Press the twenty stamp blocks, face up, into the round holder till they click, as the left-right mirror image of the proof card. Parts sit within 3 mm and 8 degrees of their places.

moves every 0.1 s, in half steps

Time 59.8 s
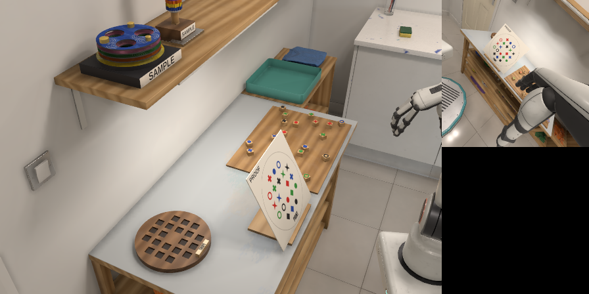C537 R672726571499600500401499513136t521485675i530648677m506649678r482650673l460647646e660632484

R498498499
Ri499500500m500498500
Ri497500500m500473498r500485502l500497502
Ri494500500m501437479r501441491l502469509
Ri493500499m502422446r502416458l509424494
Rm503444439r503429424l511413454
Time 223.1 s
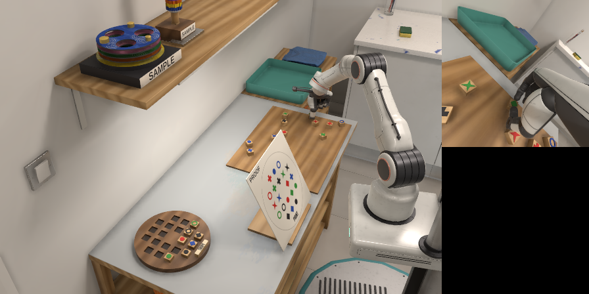C537 R606797708500600500523500597009t524543655i525584657m509562600r486557589l470556580e622673592

hold
R499498497
R499492497
R499484497
R501472498t501502499m500500499r500501499l501500499
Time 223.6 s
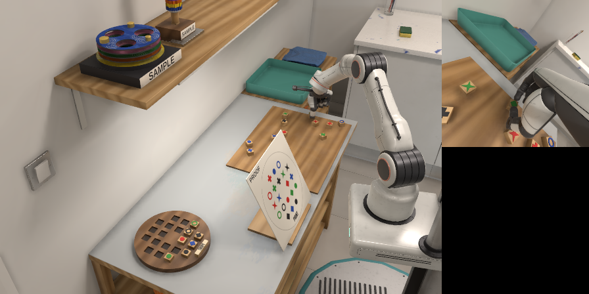C537 R606795708500600500523500597009t524543655i525584657m509562598r486558587l469557579e622672591

R501466498
R501468498
R499476497
R499486497
hold
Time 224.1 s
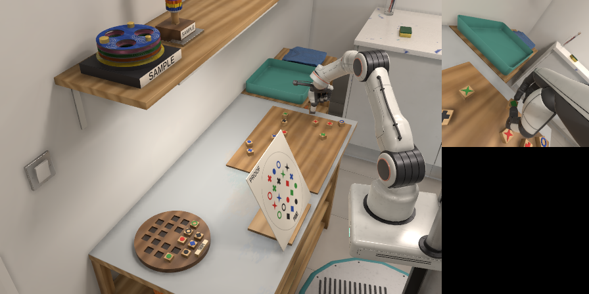C537 R606789708500600500523500597009t525543654i525584657m509562597r486559587l470557578e622669589

hold
R491490487500498500500
R480482473500496500500
R463474454500492500500
R450472441500488500500
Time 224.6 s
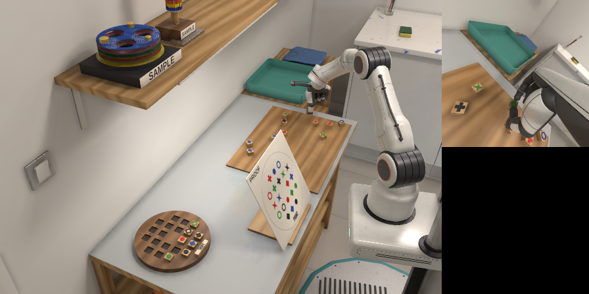C537 R600785701500600500519500598009t525543654i525584657m509562597r486559587l470557578e621665585

R433466426499486502500
R422464414498484503500
R415466410498482503500
R414470409496482502500
R415472407496482502500
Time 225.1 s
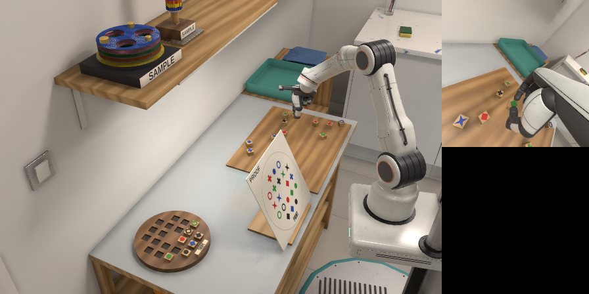C537 R578776678498600500503500600009t525543654i525584657m509562597r486559587l470557578e617652569

R417474408496482502500
R415476407496482502500
R415478407495482504500
R414478404495480504500
R416480405496480502500
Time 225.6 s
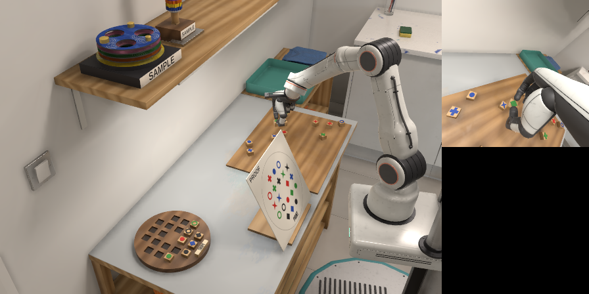C537 R554770653497600498486501599009t525543654i525584657m509562597r486559587l470557578e615645554

R415482402496482502500
R417484404495482504500
R416484401495480504500
R418486402495482504500
R419488400495482504500
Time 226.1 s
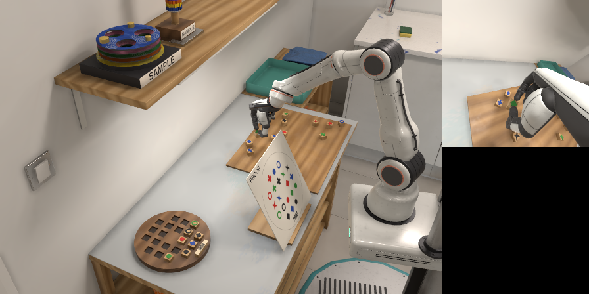C537 R531766627495600496470503595009t525543654i525584657m509562597r486559587l470557578e613641543

R419488400496480502500
R419488400496480502500
R420490399495480504500
R421492397495480504500
R423494398496482502500
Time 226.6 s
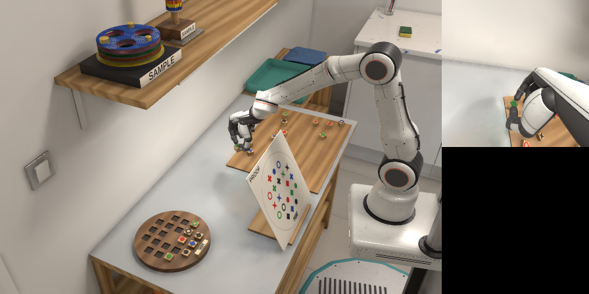C537 R512763602495600493454504589009t525543654i525584657m509562597r486559587l470557578e610641536

R426496397494482501500
R427498396494480501500
R425498395495480504500
R426500393495480504500
R431504393496480502500
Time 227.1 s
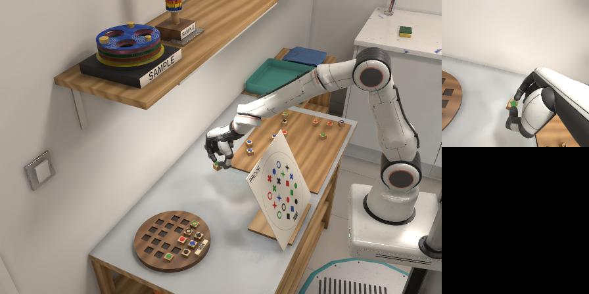C537 R490763570496599490438505578009t525543654i525584657m509562597r486559587l470557578e603643531

R432506392494480501500
R435508391493482503500
R436510392495482504500
R437514391496480502500
R440516390496480502500
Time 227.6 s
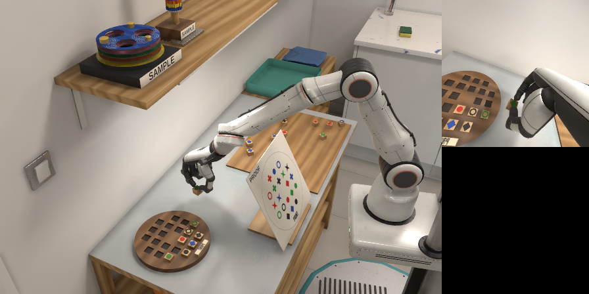C537 R472767540498599487425507565009t525543654i525584657m509562597r486559587l470557578e592648525

R443522389496482502500
R446526389495482504500
R451534392493482503500
R455540400494484501500
R464546412496486502500
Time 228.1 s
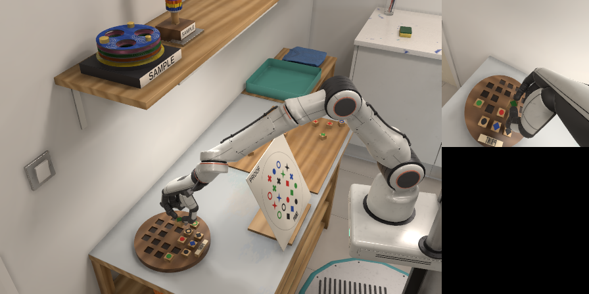C537 R458776511500599484415509552009t525543654i525584657m509562597r486559587l470557578e579657516

R475548429496488502500
R484546451498492503500
R491544470498496503500t499502499r500500499
R494532487
R499520497
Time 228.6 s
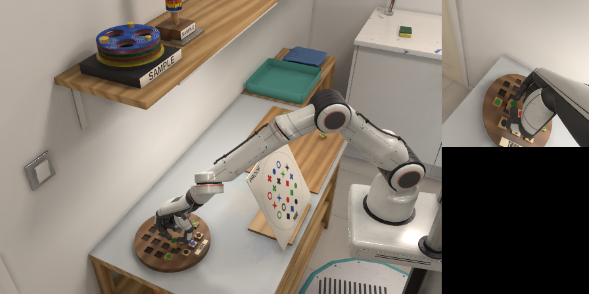C537 R454788501500599483413509548009t524543654i525584657m509562597r486558586l470557578e572664512

R500508500
hold
hold
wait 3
R503498502500498500500
R505498503
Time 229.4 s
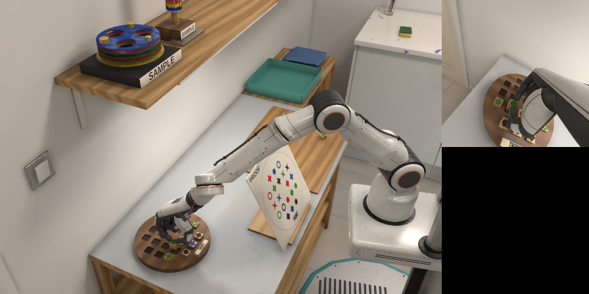C537 R454789501500598483412508547009t524543654i525584657m509562597r486558586l470557578e572665512

hold
hold
hold
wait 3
R505504503494504501500
R507510504490506505500
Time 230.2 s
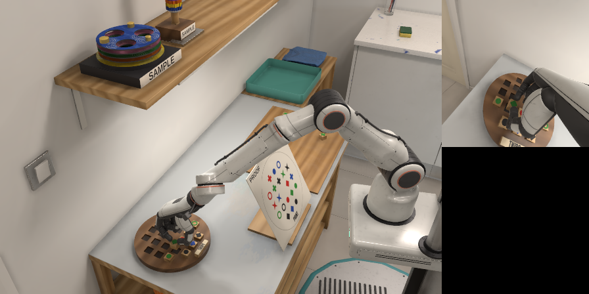C537 R455790501499598480413509548009t524543654i525584657m509562597r486558586l470557578e572665512

R505514503491504506500
R504514500493502503500
R503510502497502501500
R502508504
R501508503
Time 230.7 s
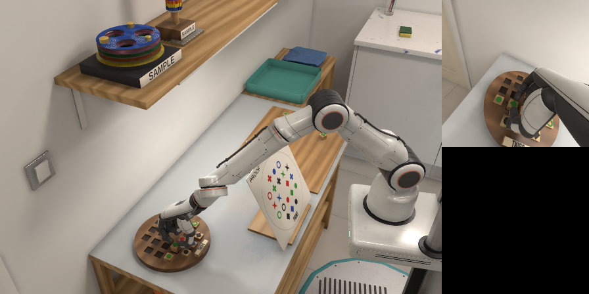C537 R455793501497597477414509550009t524543654i525584657m509562597r486558586l470557578e571665513

R501510503
R500506500509500504500
R503502495517502506500
R503498492517502506500
hold
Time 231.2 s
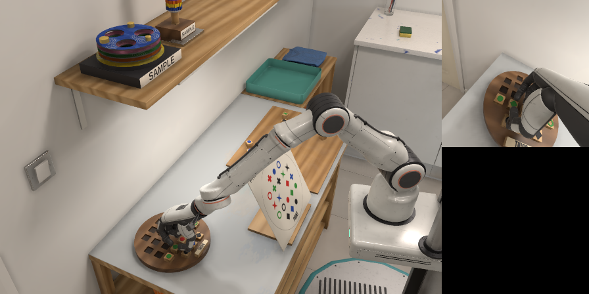C537 R455795500493599487414501551009t524543654i525584657m509562597r486558586l470557578e571666510

R503498499
hold
hold
hold
R502496501t500501500i500499500
Rt500501500i500499500
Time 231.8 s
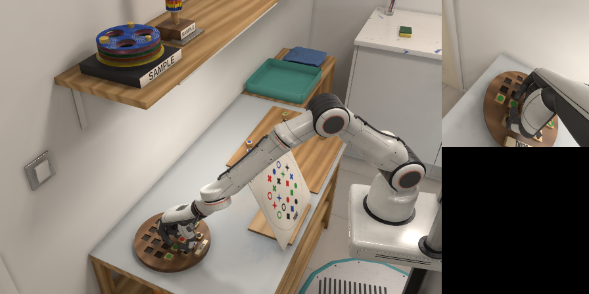C537 R455795500493599487414501551009t524543654i525584657m509562597r486558586l470557578e571666509

Rt500499500i500501500
R502496501t500498500i500502500
R502494501t500497500i500503500
R502492501t500493500i499510500m500500503r500500503l500500502
R498488503503500499500t499489502i498514500m500500506l500498504
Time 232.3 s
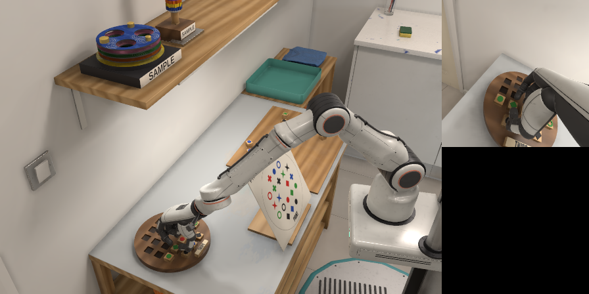C537 R455794500493599487414501551014t524539654i525588657m509562598r486558587l470557578e571666509

R494484506507498497500t499492501m499500506r500501504l500499505
R483488508510496495500t500497500m499500505r500500503l501499504
R474494511514494493500r500500503
R475502513514494493500l501500502
R479504510512496496500r500499502l500500501
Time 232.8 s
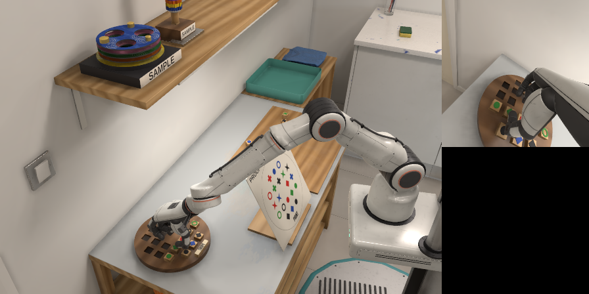C537 R451792503498600495412501548027t523532655i523600657m508562605r486558592l470555584e568670508

R491512506508498498500
R501520503
R505526503
R508534503
R509542504t501500502
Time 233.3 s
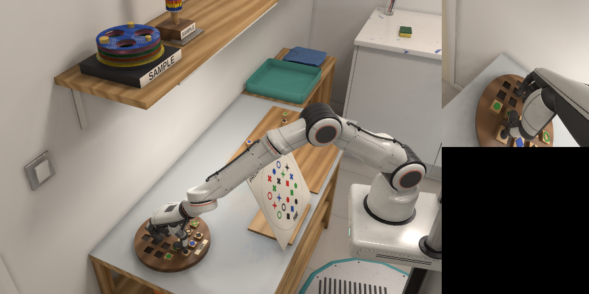C537 R449795504500600500411500546026t523533652i523600657m508562605r486557593l470555584e565673508

R511548505
R510548507t501499505
R507546507
Rt501497507
Rt502497508
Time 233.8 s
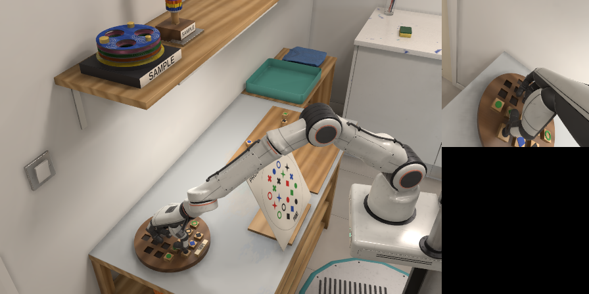C537 R449796503501600498411502546024t522535649i523600657m508562605r486557593l470555584e565674508

R506540509503502502500t502496509
R502510508t502495510
R496478509t502495510
R501460520t500494508
R513444539502502504500t500495504
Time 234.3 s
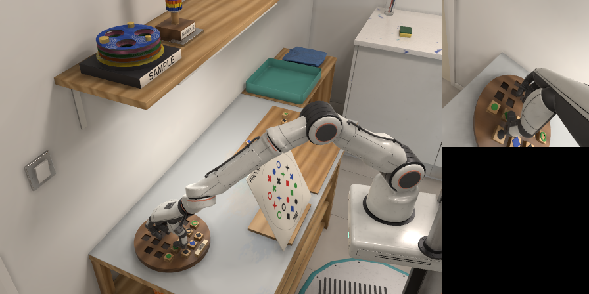C537 R449792505501600499412501547029t525530660i523600657m508562605r486557593l470555584e567671509

R523436567t499501497
R530438591502504501500t499503494
R537448605500506500500
R540456611500506500500
R545464615500506500500t500501499
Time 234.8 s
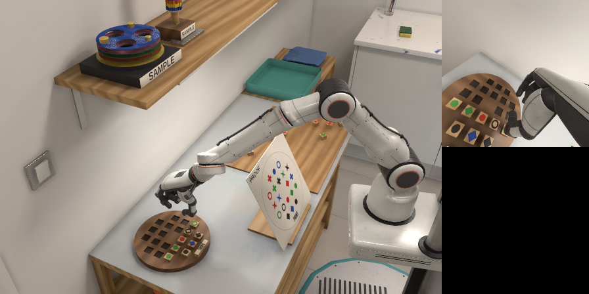C537 R457777530500600500413500550027t524532655i523600657m508562605r486557593l470555584e577658519

R548468617501506498500
R552472615501504498500
R556476612501506498500
R560480613500506500500
R562484611500506500500
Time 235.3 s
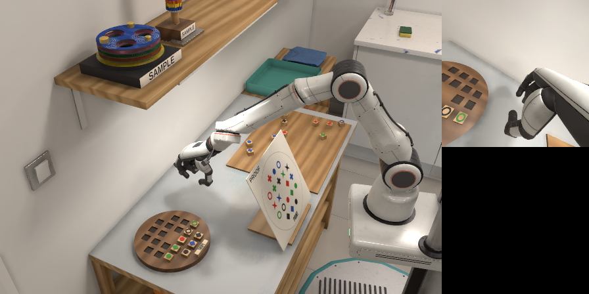C537 R471770561499600500416500554026t524533654i523600657m508562605r486557593l470555584e589650530

R566486612501506498500
R570488609501506498500
R574492607501506498500
R575494605501506498500
R575496601501506498500
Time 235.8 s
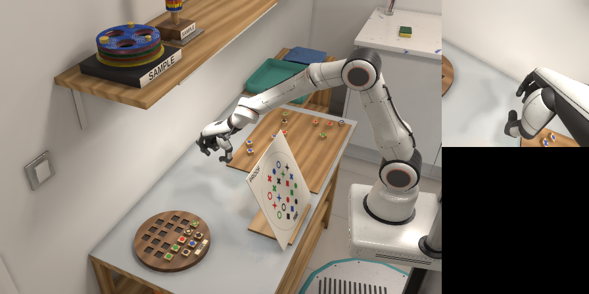C537 R490768591500600499419500559026t524533654i523600657m508562605r486557593l470555584e599646539

R576496599501506498500
R582500598501506498500
R582500598503504499500
R586502596503504499500
R588504592501506498500
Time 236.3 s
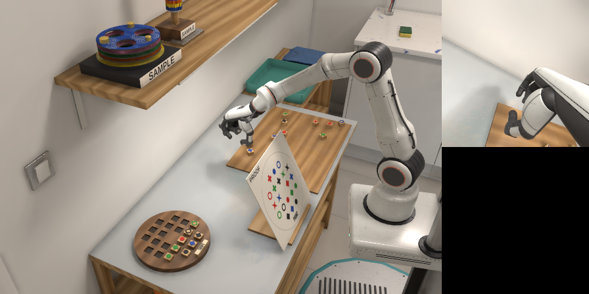C537 R512768618500600500422500563026t524533654i523600657m508562605r486557593l470555584e607644546

R589506591501506498500
R592508590501504498500
R592510586501504498500
R596512583503506499500
R595512581503506499500
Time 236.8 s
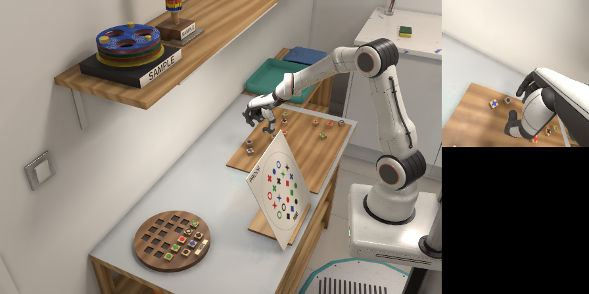C537 R537770643500600500425500567026t524533654i523600657m508562605r486557593l470555584e614646555

R598514580501504498500
R599516578501504498500
R599518576501506498500
R601520572501506498500
R604520572503506499500
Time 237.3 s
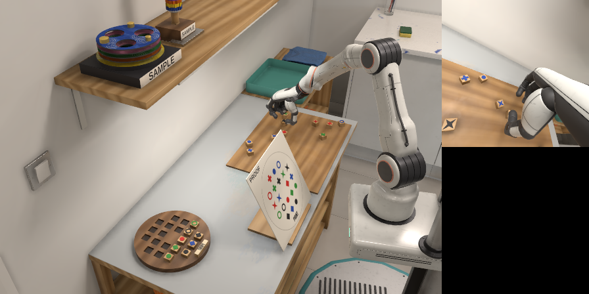C537 R564775665500600499429500570026t524533654i523600657m508562605r486557593l470555584e621650567

R604522567503506499500
R604524564501504498500
R604526565501504498500
R601526558501506498500
R590526549
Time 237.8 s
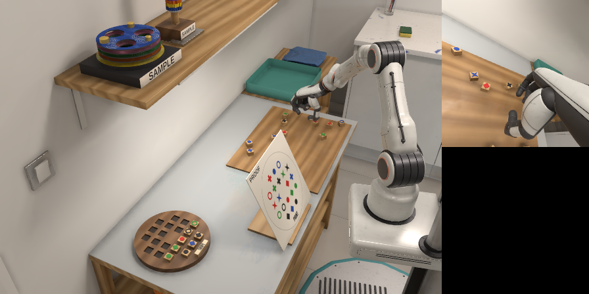C537 R593783683500600499432500573026t524533654i523600657m508562605r486557593l470555584e630657579

R577526540503504499500
R561526530
R545524522501502498500
R526518512
R512514503
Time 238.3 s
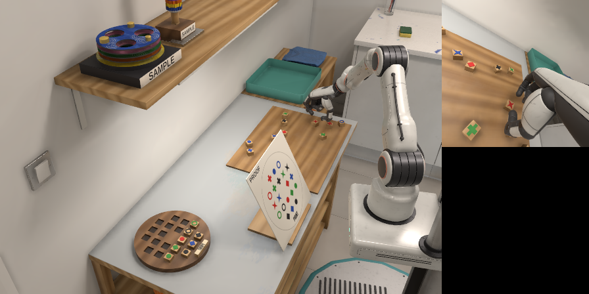C537 R608790691500600499433500574026t524533654i523600657m508562605r486557593l470555584e636664586

R504506500
hold
hold
hold
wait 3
R498498496
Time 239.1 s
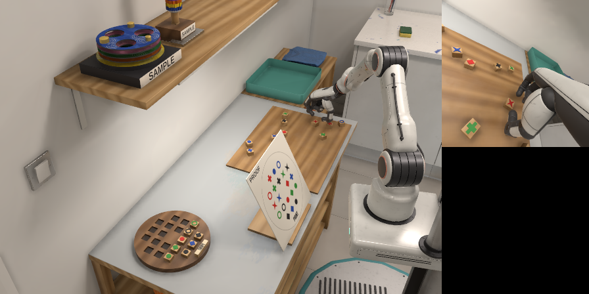C537 R609791691500600500433500575026t524533654i523600657m508562605r486557593l470555584e636664587

hold
R498498496
hold
hold
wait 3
R496508502500502500500t501507500i501494499
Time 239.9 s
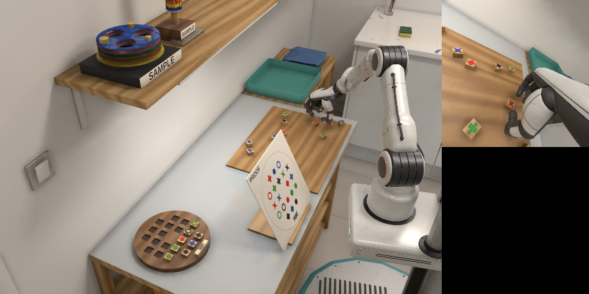C537 R609791691500600500433500575026t524533654i523600657m508562605r486557593l470555584e636664586

R493518507
R492524509i501495500
R496520507502502501500i500495500
R497512501i500495500
R498506499t500501500i501495500
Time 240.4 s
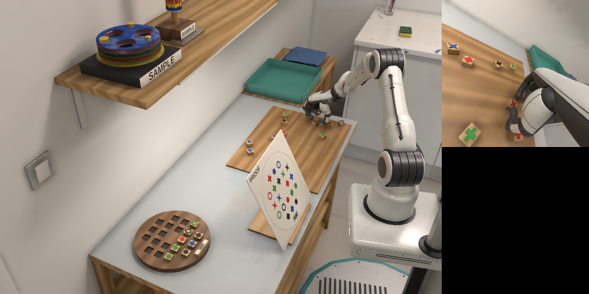C537 R607796693500600500435500576015t525540654i524591657m508561605r486557593l470555584e636668589

R498502499t500502500i501495500
Rt500503500i501495500
Rt500504500i500495500
Rt500504500i500495500
R501498498t500504500i500495500
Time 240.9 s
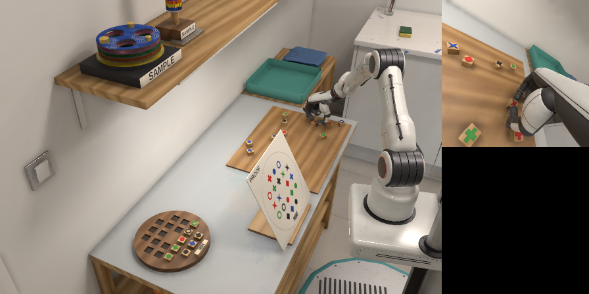C537 R607797693500600500435500576008t525544655i525585657m508561605r486557593l470555584e635668590

Rt500499499i500499499
Rt500501499i500498498m500500498r500500498l501501498
Rm500500496r500500496l501501496
Rt500503499i500497499m500500495r500500496
Rm500500496r500500496l500500496
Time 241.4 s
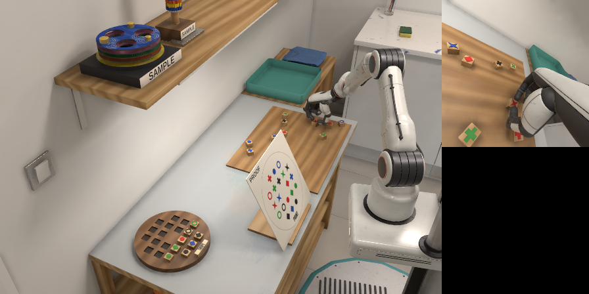C537 R607797693500600500435500576008t524543655i525585656m509562600r486557589l470556581e635668590

Rm500501496r500501497l500501497
hold
hold
R501492498
R501484498
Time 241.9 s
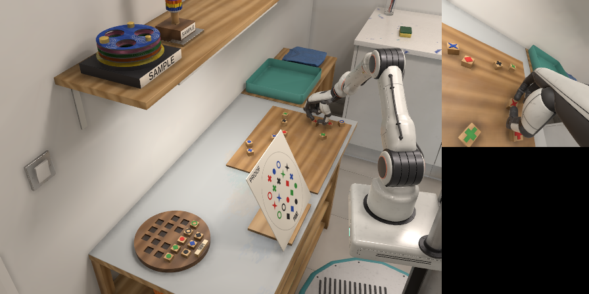C537 R607796693500600500435500576009t524543655i525585657m509563597r486558587l470557578e636668589

R498472499
R499468497
R499470497
R501476498
R500486500
